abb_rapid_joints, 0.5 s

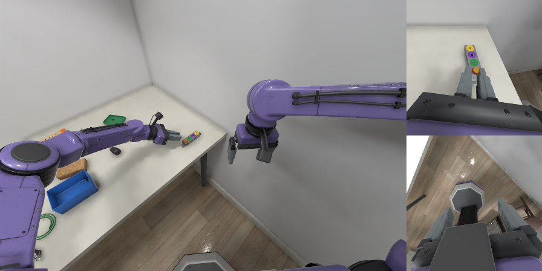R joints 150 42 45 124 -29 -85 83, 393 -162 1037, 0 0 -100, 0 -100 0, 94. L joints 93 27 50 64 18 -38 91, 664 78 847, 30 -77 -57, -93 -36 0, 15. Torso joints 729. Base. Camera 129 -7 1443, 66 -5 -75, -8 -100 0
T_ROB_R: MoveAbsJ [150.2,42.1,45.0,123.9,-28.6,-85.4,83.1], vmax, fine, tool0;
T_ROB_R: g_MoveTo 94.0;
T_ROB_L: MoveAbsJ [92.9,26.7,49.8,63.9,17.9,-37.7,91.5], vmax, fine, tool0;
T_ROB_L: g_MoveTo 14.9;
Set_torso [728.6];
Set_base [0.0,0.0,0.0];

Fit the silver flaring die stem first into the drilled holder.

T_ROB_L: MoveAbsJ [91.6,25.4,50.8,62.3,18.3,-37.2,90.5], vmax, fine, tool0;
T_ROB_L: g_MoveTo 0.0;
Set_base [0.3,0.0,0.0];
